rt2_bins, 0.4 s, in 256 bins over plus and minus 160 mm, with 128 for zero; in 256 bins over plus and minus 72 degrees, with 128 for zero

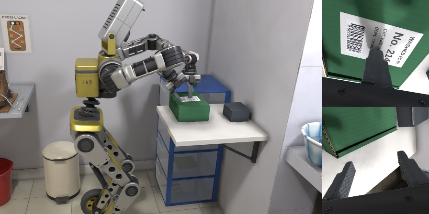R 441 -81 167, 65 -1 -76, 76 -1 65, 69. L 504 38 115, 0 -26 -96, 100 0 0, 0. Base. Camera -44 -1597 722, 21 90 -37, 98 -21 5

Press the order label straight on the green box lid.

0 139 72 140 128 152 128 24 128 128 121 128 128 128 255 128 128 128
